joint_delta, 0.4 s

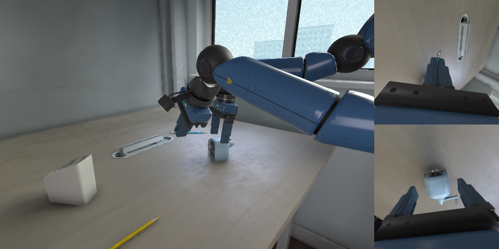R joints -22 38 49 5 -82 142, 625 22 94, 7 12 -99, 86 -51 0, 88. L joints 6 7 104 10 -74 -114, 601 230 168, 60 -11 -79, 75 -28 60, 5. Torso joints 712. Camera 195 600 355, 69 -66 -29, -70 -72 -1

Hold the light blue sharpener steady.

R501524387502589492488 L500500500500499500495
